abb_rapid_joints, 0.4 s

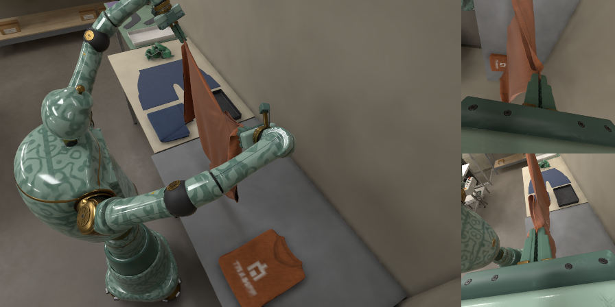R joints 131 31 -130 43 -140 -116 -38, 531 -214 1527, -1 83 -55, 100 1 -1, 3. L joints 143 33 -123 44 -77 116 69, 529 303 1579, 35 -39 -85, 94 15 31, 2. Torso joints 514. Base. Camera 177 -745 2193, 32 54 -78, 89 -46 4
T_ROB_R: MoveAbsJ [131.2,31.0,-130.5,43.1,-139.7,-116.1,-37.5], vmax, fine, tool0;
T_ROB_R: g_MoveTo 2.6;
T_ROB_L: MoveAbsJ [143.4,32.5,-123.4,44.2,-77.0,115.7,69.4], vmax, fine, tool0;
T_ROB_L: g_MoveTo 2.5;
Set_torso [514.4];
Set_base [0.0,0.0,0.0];

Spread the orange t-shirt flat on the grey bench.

T_ROB_R: MoveAbsJ [131.3,31.2,-130.5,43.2,-139.6,-116.3,-37.4], vmax, fine, tool0;
T_ROB_R: g_MoveTo 2.1;
T_ROB_L: MoveAbsJ [143.5,32.6,-123.4,44.3,-77.0,115.7,69.5], vmax, fine, tool0;
T_ROB_L: g_MoveTo 1.3;
Set_base [0.1,0.0,0.0];
